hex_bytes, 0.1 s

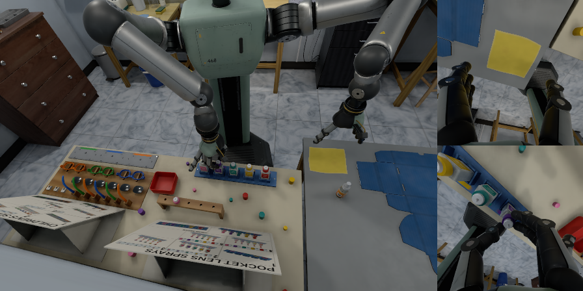R -93 698 456, 0 100 1, -82 1 -57, 14, tips 0 -18 145, 23 11 147, 0 13 147, -23 100 132. L 367 667 501, 0 100 1, -100 0 -5, 126, tips 0 76 145, 23 -74 147, 0 -74 147, -23 -74 147. Base. Camera 1557, -9 79 60, 99 12 0

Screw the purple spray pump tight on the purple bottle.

8027F88037F7804AD5FFE8008197F18007EE7F58007F07F68007CF8238048087FF800800800000800800800800800800800800800800800800800800800
